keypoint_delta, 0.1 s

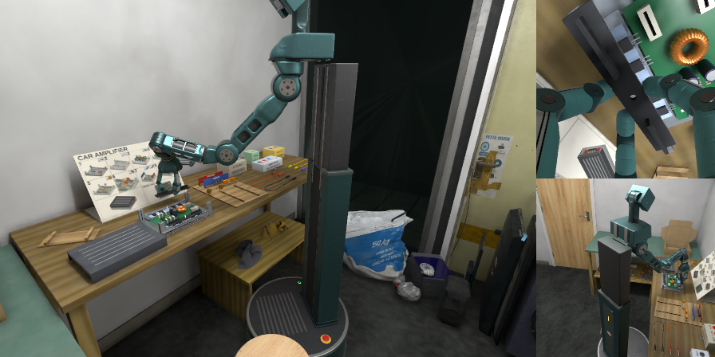R -429 483 1137, -7 100 -1, -17 -2 -98, 29, tips 0 -20 152, 23 13 153, -18 10 152. Base. Camera 1422, 0 35 94, 100 0 0

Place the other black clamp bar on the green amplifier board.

R475502485519500484524501514t500502498i492496497m504501499 B500500500
